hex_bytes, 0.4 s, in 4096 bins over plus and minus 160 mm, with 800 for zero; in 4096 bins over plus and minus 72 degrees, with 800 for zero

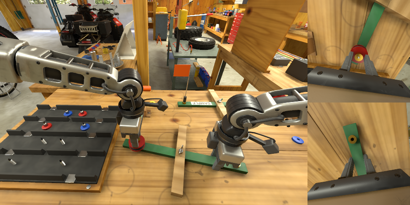R 195 397 214, 0 100 0, -23 0 -97, 30. L -59 363 274, 0 100 0, -8 0 -100, 34. Base. Camera 412, 0 61 79, 100 0 0

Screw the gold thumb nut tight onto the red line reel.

800800800800800800C4A8008008008018028BAD95800800800
